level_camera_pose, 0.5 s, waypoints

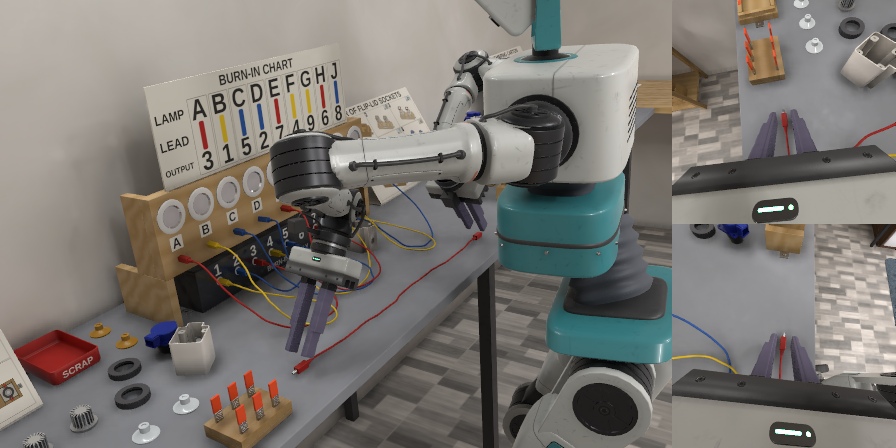R 275 572 1439, 37 82 43, 77 -1 -64, 26. L -123 571 949, -36 82 -44, -78 0 63, 26. Base. Camera 1393, -4 35 94, 99 11 0
R569643610537582543577499436026 L469643487464582456422500563026 B500500500

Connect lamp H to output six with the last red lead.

R569648610536582545577500437026 L470648487464582455422500562026
